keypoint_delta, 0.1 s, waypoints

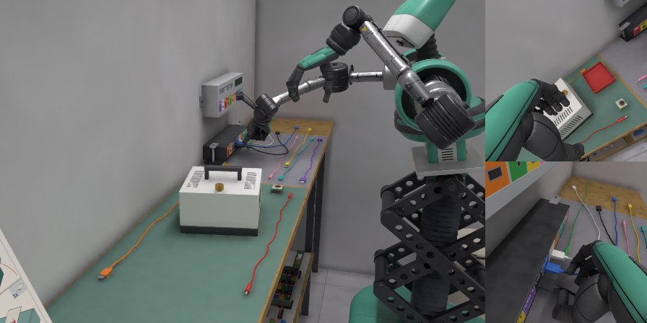R 18 489 1766, -44 89 14, 31 0 95, 13, tips 17 27 107, 17 67 108, 6 43 74, -10 40 66, -22 39 59. L 181 231 1286, 0 100 0, 97 0 -26, 61, tips 15 -9 125, 21 -85 126, 4 -85 125, -12 -86 122, -27 -87 110. Base. Camera 538, 0 30 95, 100 -1 0

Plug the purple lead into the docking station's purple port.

R503497500497500494500501503t500500500i500501500m500500500r500500500l500500500 L500500500504500499495500501t500500500i500501500m500500500r500500500l500500500 B500500500
